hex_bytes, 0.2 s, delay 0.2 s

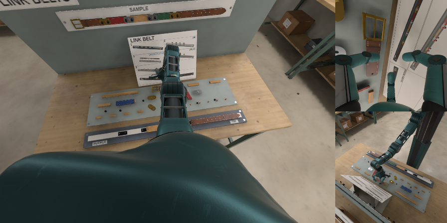R -26 656 584, -14 90 42, 19 -39 90, 57, tips 0 -37 141, 32 18 141, -32 18 142. Base. Head 19 62. Camera 713, 0 89 46, 100 0 0

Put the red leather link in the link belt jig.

6BB7897CA82A8523319D4800800800800800800800800800800800800800800
